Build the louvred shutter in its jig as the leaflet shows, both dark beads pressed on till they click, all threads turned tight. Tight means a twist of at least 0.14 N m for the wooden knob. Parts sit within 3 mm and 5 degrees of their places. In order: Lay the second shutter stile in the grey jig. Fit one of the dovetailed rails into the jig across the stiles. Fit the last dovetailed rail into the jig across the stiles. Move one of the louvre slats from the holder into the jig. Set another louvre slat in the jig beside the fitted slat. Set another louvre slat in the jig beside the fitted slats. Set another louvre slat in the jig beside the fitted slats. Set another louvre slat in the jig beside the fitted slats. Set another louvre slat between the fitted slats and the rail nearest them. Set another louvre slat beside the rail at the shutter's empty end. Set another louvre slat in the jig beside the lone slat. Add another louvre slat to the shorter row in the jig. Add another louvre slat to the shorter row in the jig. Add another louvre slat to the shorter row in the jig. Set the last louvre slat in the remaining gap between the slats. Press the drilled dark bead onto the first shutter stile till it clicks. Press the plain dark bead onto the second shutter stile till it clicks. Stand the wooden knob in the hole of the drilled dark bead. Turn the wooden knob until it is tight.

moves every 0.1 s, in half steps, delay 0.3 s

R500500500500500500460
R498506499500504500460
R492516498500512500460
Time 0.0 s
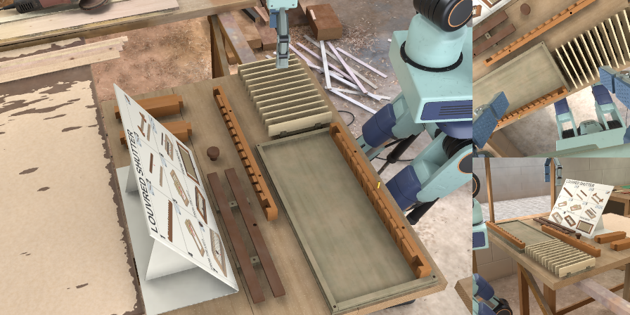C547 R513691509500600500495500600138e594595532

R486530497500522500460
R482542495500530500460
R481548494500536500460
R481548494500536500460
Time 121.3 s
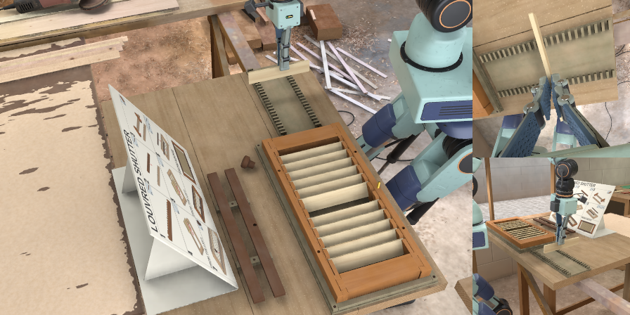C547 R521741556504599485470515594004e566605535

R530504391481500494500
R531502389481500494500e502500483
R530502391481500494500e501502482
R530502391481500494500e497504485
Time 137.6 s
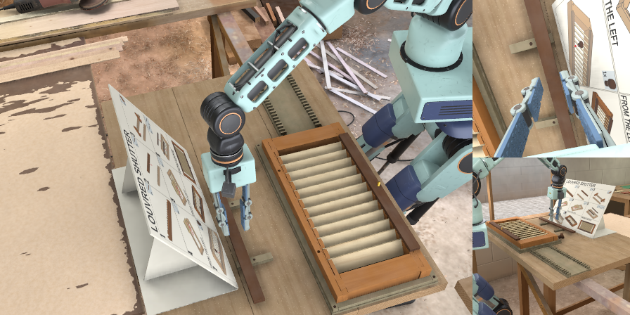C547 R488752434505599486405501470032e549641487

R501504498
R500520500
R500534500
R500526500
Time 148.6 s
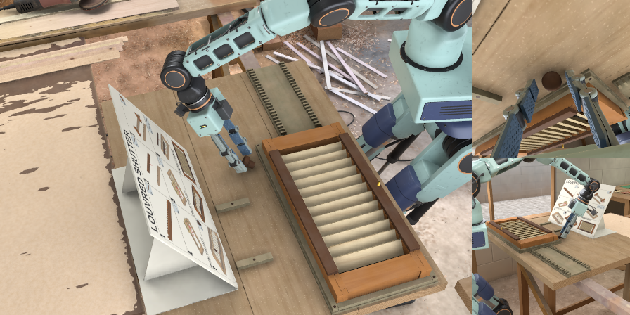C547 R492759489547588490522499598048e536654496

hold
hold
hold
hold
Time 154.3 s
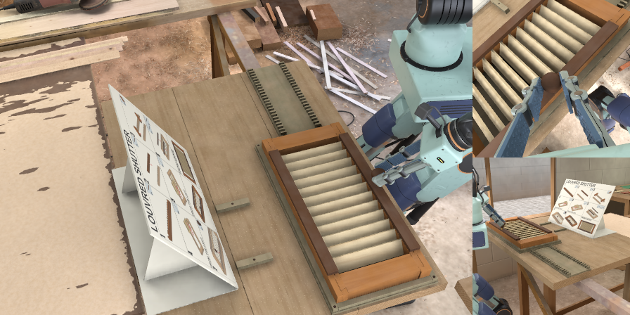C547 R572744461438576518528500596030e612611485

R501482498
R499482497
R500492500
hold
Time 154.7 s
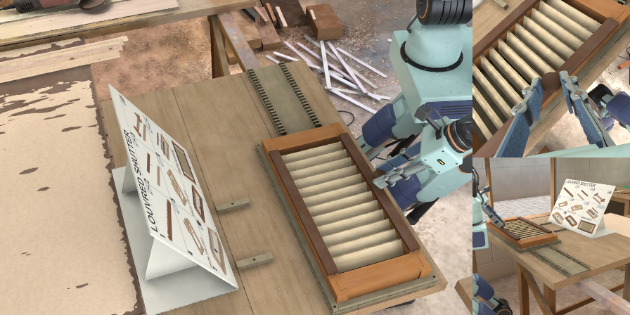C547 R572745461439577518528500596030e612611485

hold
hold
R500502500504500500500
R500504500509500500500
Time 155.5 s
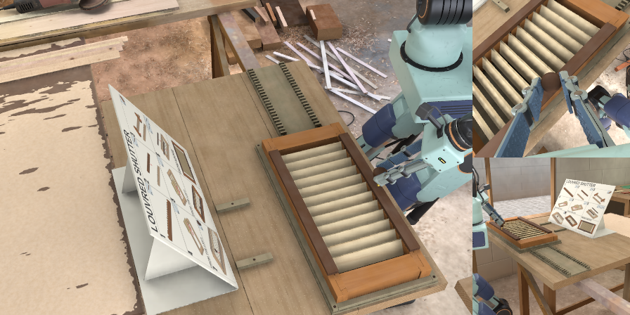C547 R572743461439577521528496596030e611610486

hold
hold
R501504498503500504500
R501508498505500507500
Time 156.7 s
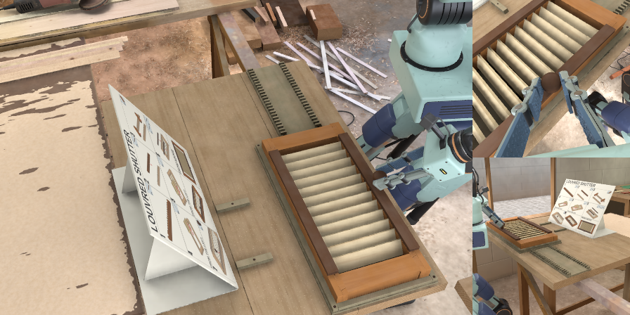C547 R572746460436573525528491596030e613615479

R498504499500500500512
hold
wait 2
R500500500497498496500
R499500502497496489500
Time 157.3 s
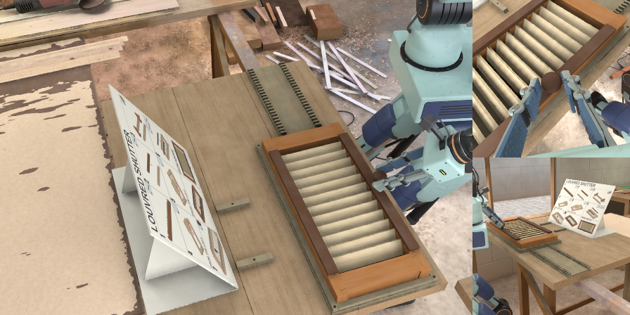C547 R572746460436573526528491596041e613615479

R498498504496494482500
R497498501494492474500
R497500501492490468500
R496500503491488466500
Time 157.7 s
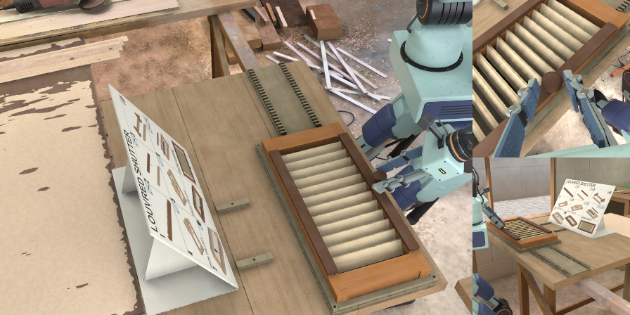C547 R572746460439575524526491596042e611614481

R496498503493488467500
R497498501493490467500
R496498500491490467500
R496498500491490467500
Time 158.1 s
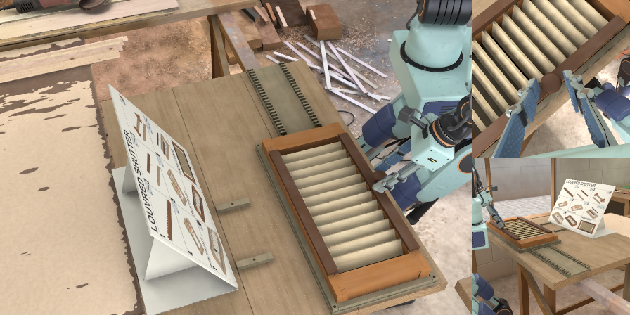C547 R572746460452586517519492598042e604607491

R497498501493490467500
R497498501493488467500
R497498501493488471500
R497498501494492478500
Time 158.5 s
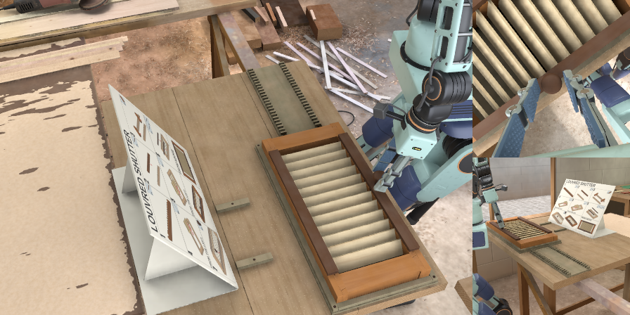C547 R571745461474596507509495599042e595603502

R498500499496494486500
R500500500499492493500
R500500500499470497500
R500500500500434500500
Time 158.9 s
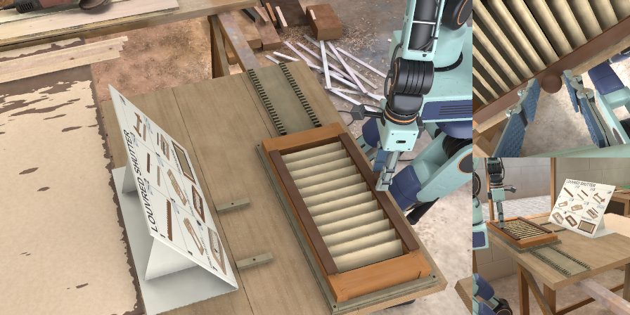C547 R570745461497600500500500600042e585602508

R499502502500408500500
R500502500500402500500
R500500500500400500500
R500500500500396500500
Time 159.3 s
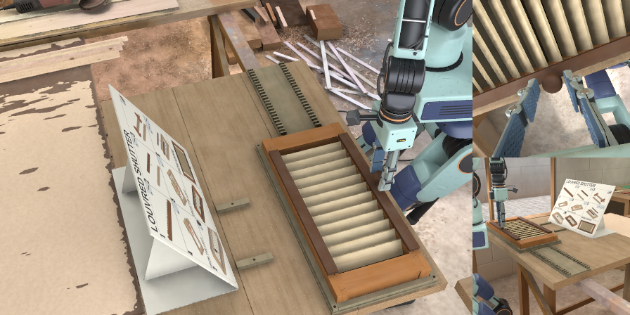C547 R570745461500600500474500597042e582603510

R500500500500398500500
R500500500500398500500
R500500500500400500500e465512517
R500500500500400500500
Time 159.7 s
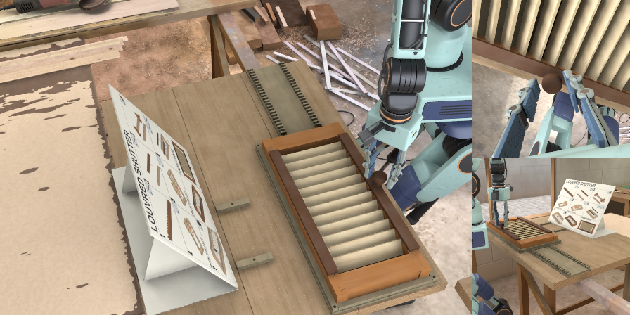C547 R570745461500600500415500553042e576604512

R500500500500398500500
R502500501500398500500
R500500500500400500500
R500500500500400500500
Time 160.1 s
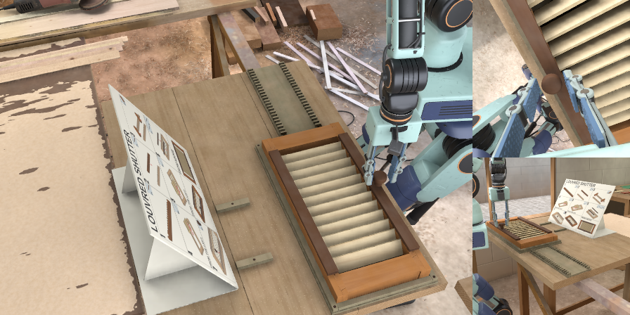C547 R570745461500600500402500480042e570606516

R500502500500398500500
R499502502500398500500
R500500500501398498500e452530521
R500500500500400500500
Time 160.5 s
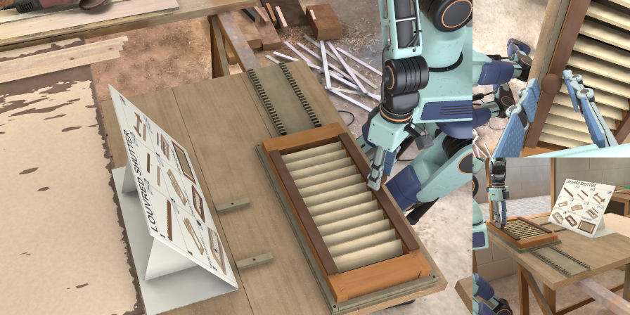C547 R570745461500600499443499418042e562609519

R500500500500400500500
R500500500500398500500
R500500500500398500500
R500500500500398500500
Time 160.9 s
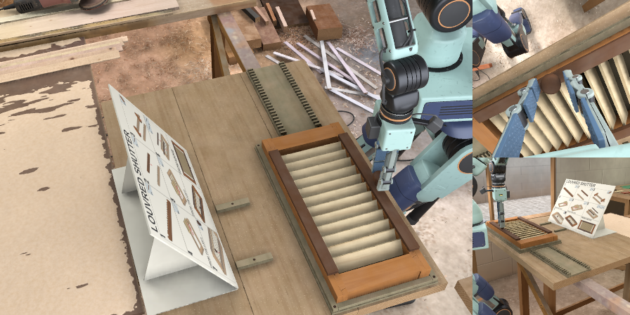C547 R570745461500600500515500401042e553615524

R500502500500400500500e459540516
R500502500500398500500
R500500500500422500500
R500500500500462500500
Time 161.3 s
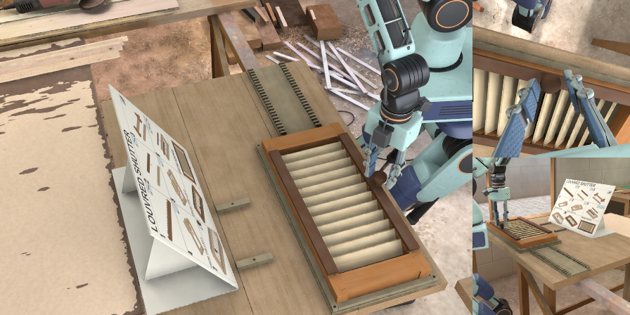C547 R570745461500600500579500439042e545622527

R500500500
hold
hold
R499500502500504500476
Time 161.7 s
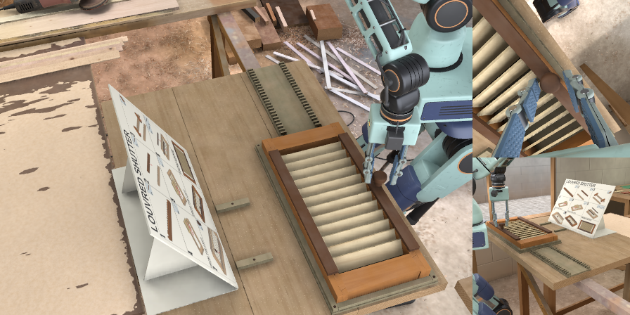C547 R570745461500600499599500490042e539628529

R499500502502514501500
R499500502502550501500
R500502500500586500500
R500502500500602500500e529468489
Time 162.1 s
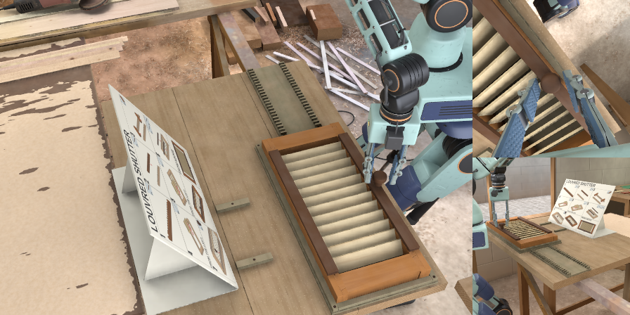C547 R570745461500600500599500488039e539628529

R500502500500606500500
R500502500500606500500
R500502500499604502500
R500502500499606502500
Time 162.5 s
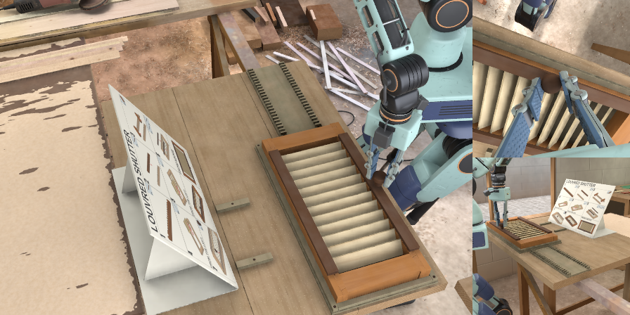C547 R570745461500600500573500431030e544623527

R500500500500606500500
R500500500500608500500
R500500500500606500500e539476483
R500500500502604501500
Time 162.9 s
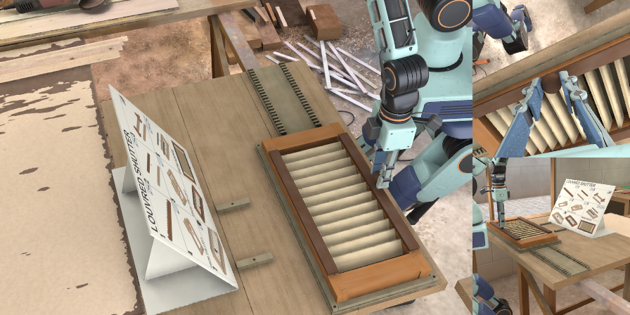C547 R570745461500600500502500400029e553615524

R500500500502604501500
R500500500502606501500
R500500500500606500500
R500500500500604500500
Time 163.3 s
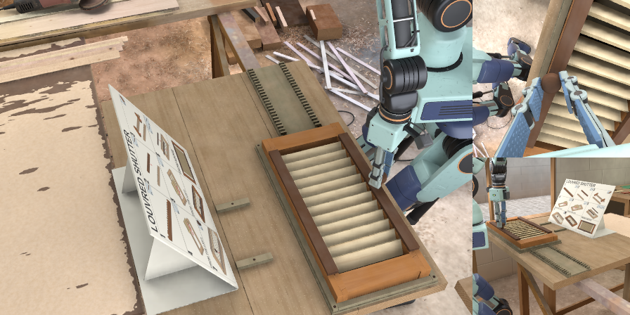C547 R570745461500600500430500428029e562609520

R500500500500606500500
R500500500502606501500
R501500498502604501500
R500500500500604500500
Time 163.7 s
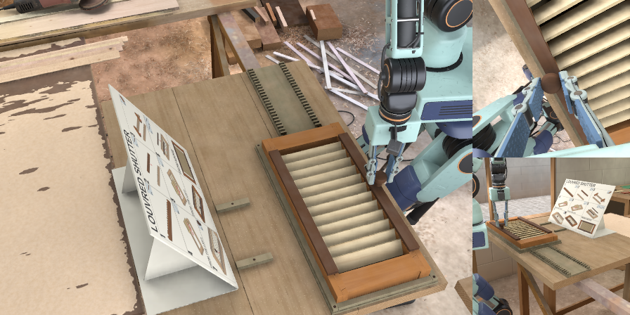C547 R570745461500600500400500500029e571606516

R500500500499604502500e524494490
R500500500501604503500
R500500500500606500500
R500500500500606500500
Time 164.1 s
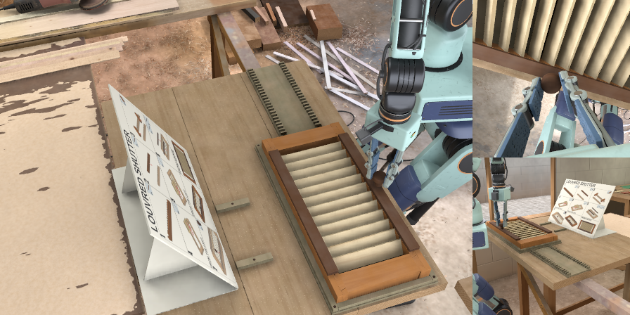C547 R570745461500600500430500572029e577604512

R500500500502606501500
R500500500502604501500
R500502500500606500500
R500502500500606500500
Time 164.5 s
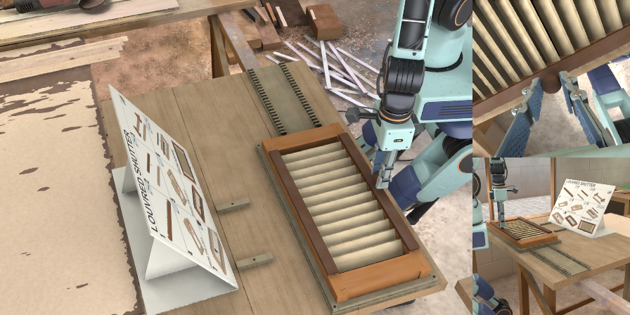C547 R570745461500600500502500600029e582603510

R500502500502606501500
R500500500502604501500
R500500500500606500500
R500500500500606500500
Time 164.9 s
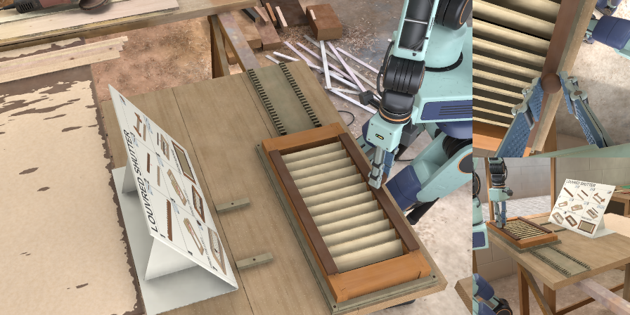C547 R570745461500600499573500568029e588602507

R500502500500598500500
R500500500500562500500
R500500500500522500500
hold
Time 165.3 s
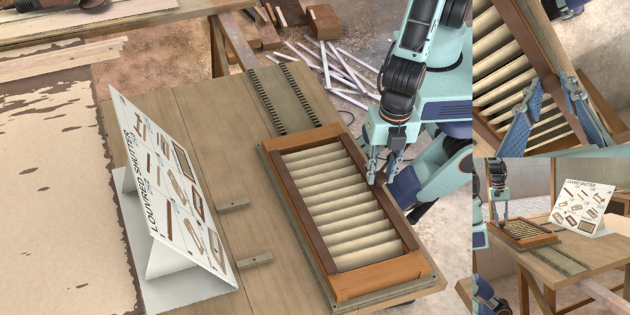C547 R570745461500600500600500496029e592602505

hold
R500500500500496500510
R500500500500486500500
R500500500500450500500
R500500500500414500500
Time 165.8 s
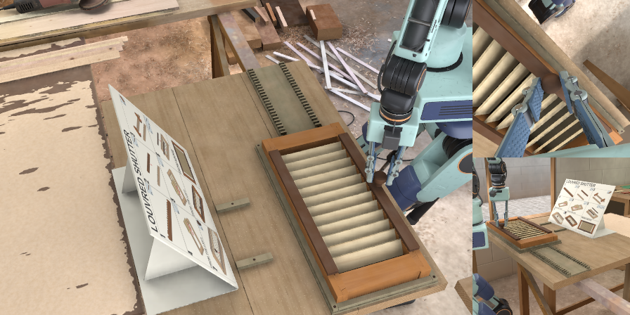C547 R570745461500600500598500478029e594602504

R500500500500398500500
R500500500500394500500
R500500500500394500500
R500500500500394500500
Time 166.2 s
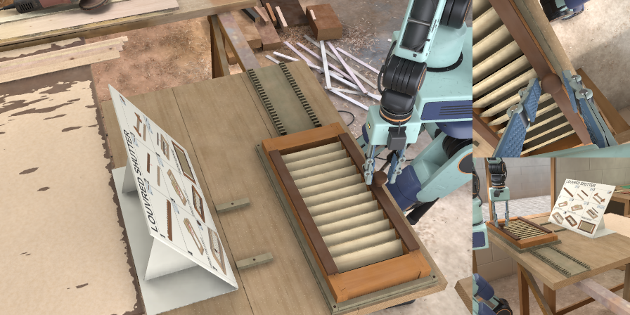C547 R570745461500600500599500514039e592602505

R500500500501394498500
R500500500501392498500
R500500500500396500500
R500500500500396500500
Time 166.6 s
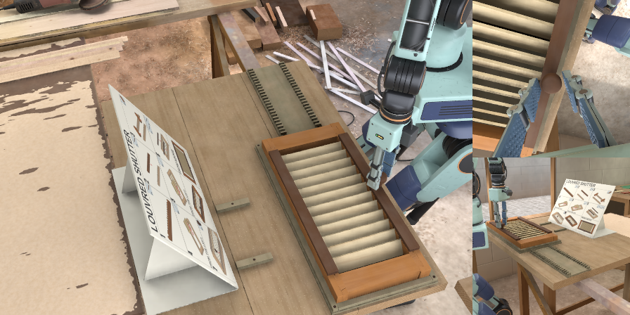C547 R570745461499600500568501573039e588602507

R500502500500394500500
R500502500500396500500e470506513
R500500500500394500500
R500500500500396500500
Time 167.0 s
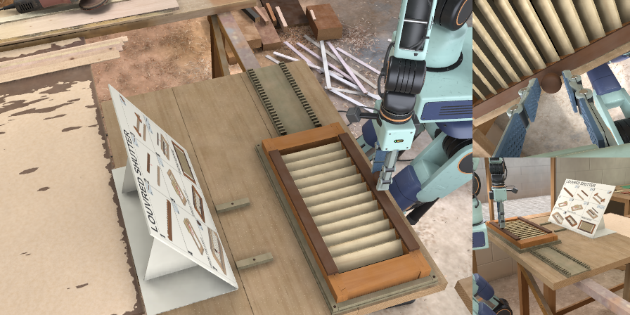C547 R570745461500600500484500599039e583603509

R500500500501394498500
R500500500501394498500
R500500500500394500500
R502500501500396500500
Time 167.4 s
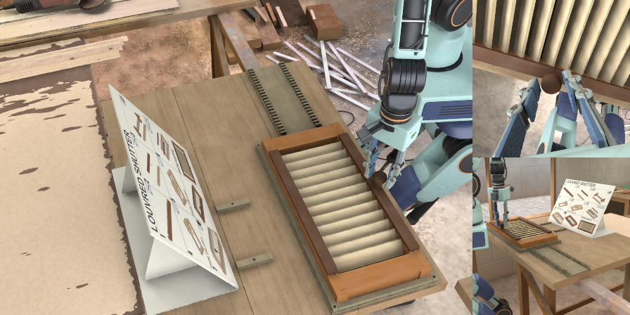C547 R570745461499600500418500558039e578604512

R500500500500394500500
R498500499500396500500
R500502500500396500500e457520520
R500500500501394498500
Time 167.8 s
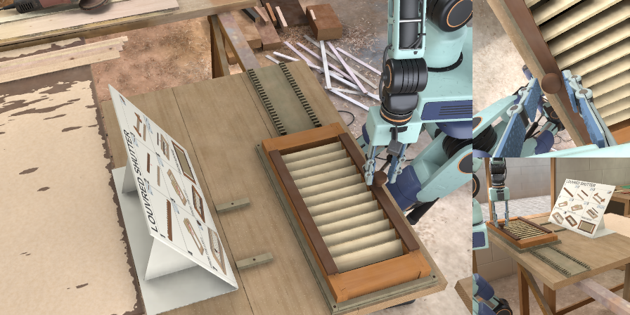C547 R570745461500600500400500492039e571606515

R499500502501396498500
R500500500500396500500
R500500500500394500500
R500500500500392500500
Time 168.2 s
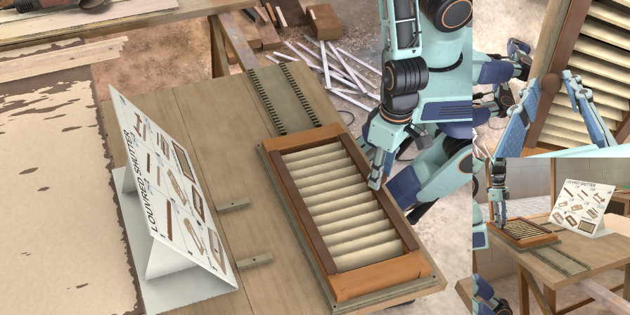C547 R570745461500600500436500423039e562610519

R500502500500396500500
R502502501500394500500
R500500500501394498500
R499500502501396498500
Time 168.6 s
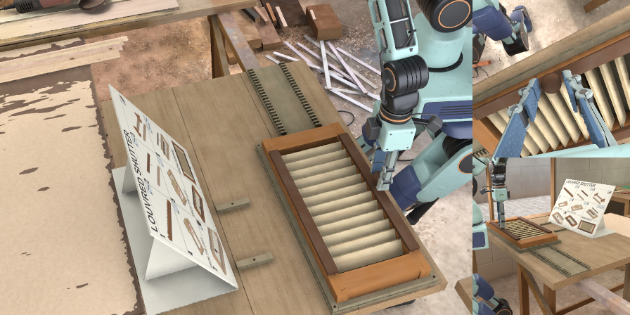C547 R570745461500600500520500402039e554615523

R500500500500394500500
R500500500500402500500
R500500500500440500500e475526509
R500502500500478500500
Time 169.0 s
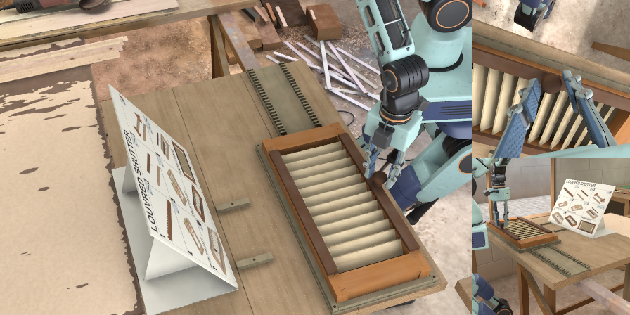C547 R570745461500600500584500445039e545622527

hold
R500500500
R500498500500502500478
R500500500500504500500
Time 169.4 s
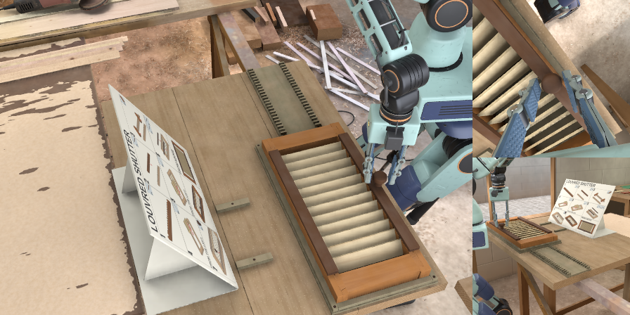C547 R570745461500600500599500490039e540628529

R500500500500514500500
R500500500500550500500
R500500500500586500500
R500500500500602500500
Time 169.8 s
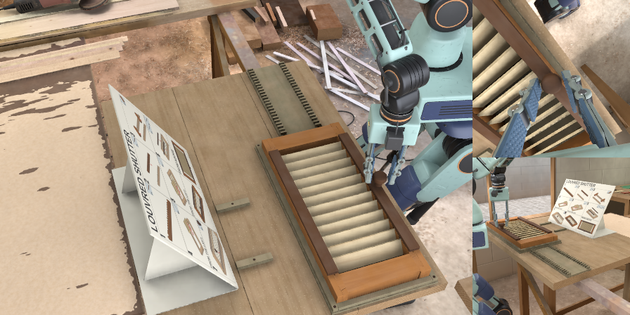C547 R570745461499600500599501489034e540627529

R500500500500606500500
R500500500499606502500
R500500500499606502500
R500500500500606500500e538472484
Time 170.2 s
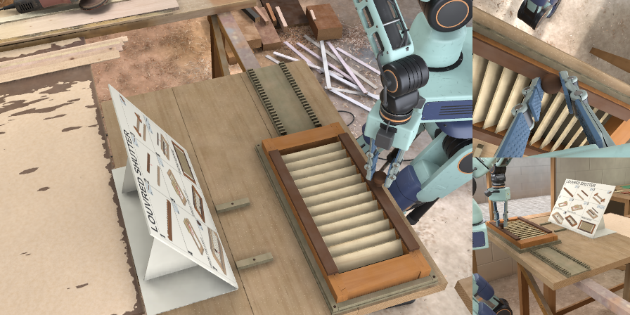C547 R570745461500600500580500439030e545622527

R500500500500606500500
R500500500499606502500
R500500500499604502500
R500500500500606500500
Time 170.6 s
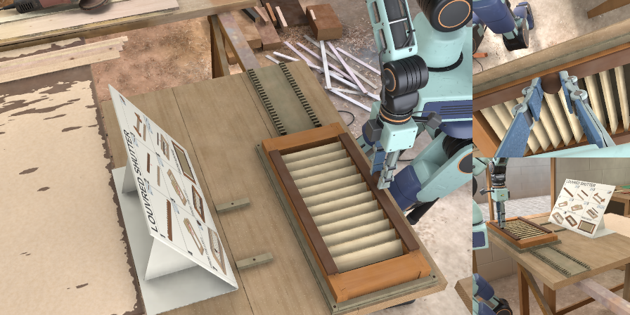C547 R570745461500600500512500401030e554614523

R500500500502604501500
R500500500502606501500
R500500500502606501500
R500500500500604500500
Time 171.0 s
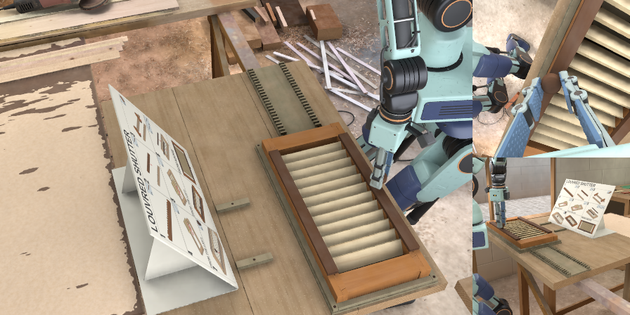C547 R570745461500600499438500422030e563609519

R500500500499604502500
R500500500502606501500e527492488
R500500500502606501500
R500500500500606500500
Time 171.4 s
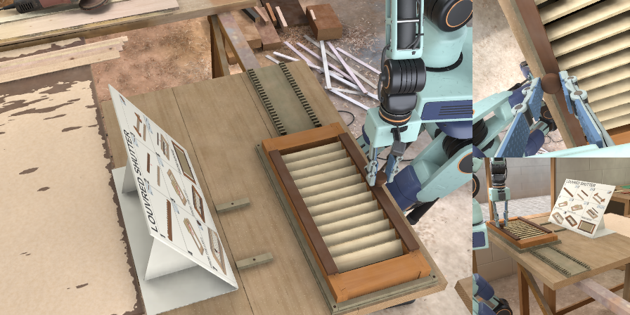C547 R570745461500600500401500490030e571605515

R500500500499606502500
R500500500502604501500
R500500500502608501500
R500500500502606501500
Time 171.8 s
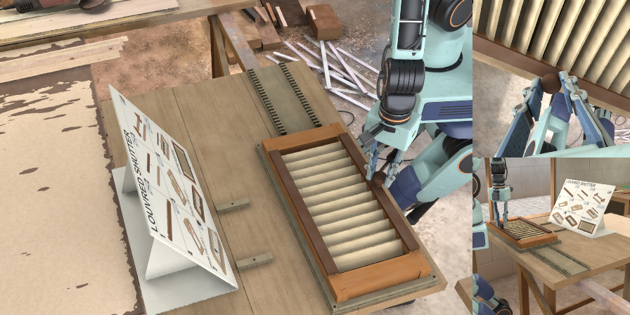C547 R570745461500600500424501565030e578604512

R500500500502606501500
R500500500502604501500
R500500500502604501500
R500500500502604501500
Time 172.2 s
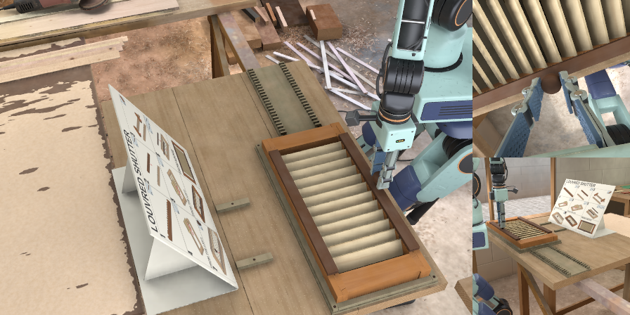C547 R570745461500600499493501600030e583603509

R500500500502606501500
R500500500502606501500
R500500500500608500500
R500500500500606500500
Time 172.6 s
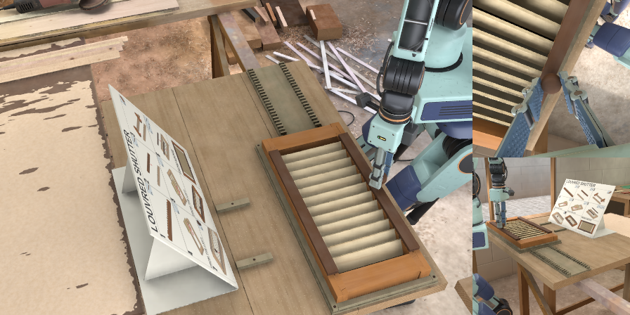C547 R570745461500600499565500576030e588602507

R500500500500598500500
R500500500500562500500
hold
R500500500500504500500
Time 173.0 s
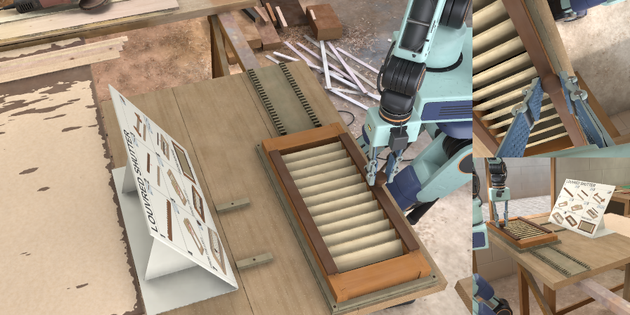C547 R570745461500600500600500506030e593602504

hold
hold
R500500500500496500510
R500500500500486500500
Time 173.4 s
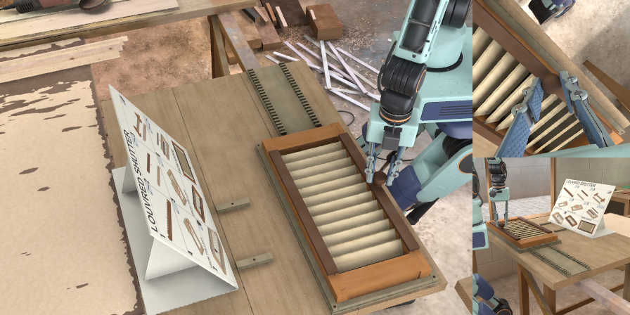C547 R570746461500600500598500478030e595602503

R500500500500450500500
R500500500500414500500
R500500500500398500500
R500500500500394500500
R500500500500394500500
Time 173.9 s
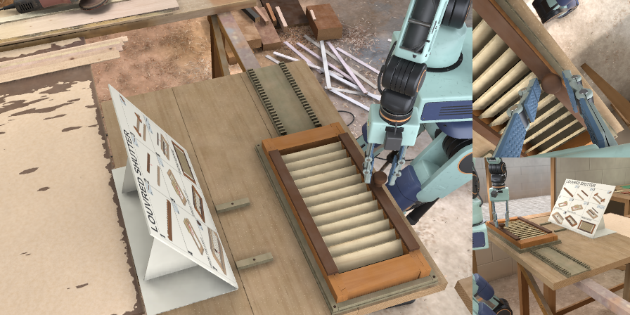C547 R570746461500600500600500495040e594602504

R500500500500396500500
R500500500501392498500
R500500500501394498500
R500500500500394500500
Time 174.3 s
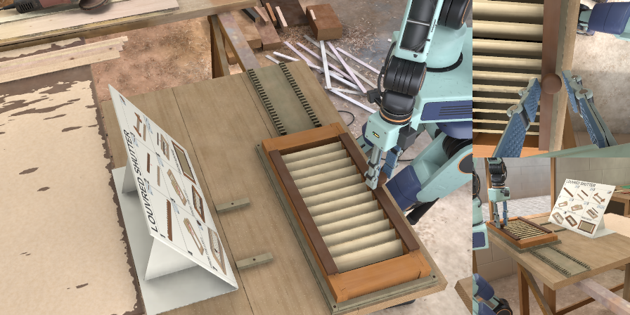C547 R570745461499600500575501566040e590602506

R500500500500394500500
R500500500500394500500e470504513
R500500500501394498500
R500500500501394498500
